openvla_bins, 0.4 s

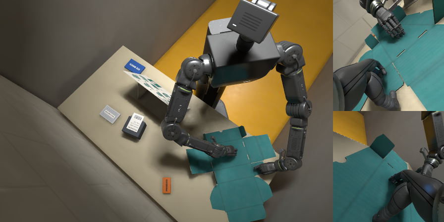R 377 250 1220, 9 35 93, 99 -14 -4, 81, tips 13 -11 102, 18 89 104, 4 90 104, -10 90 102, -23 88 86. L 577 344 1186, 2 35 94, 98 -19 5, 29, tips 13 -10 91, 13 -67 91, 5 -37 62, -8 -34 56, -18 -33 50. Base. Camera 1264, -6 -35 -94

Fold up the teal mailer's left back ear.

128 128 128 128 128 128 255 127 128 128 128 128 128 128 128 128 128 128 128 128 128 128 125 125 116 128 128 128 89 128 128 128 128 129 128 128 128 128 128 128 128 128 128 128 128 128 128
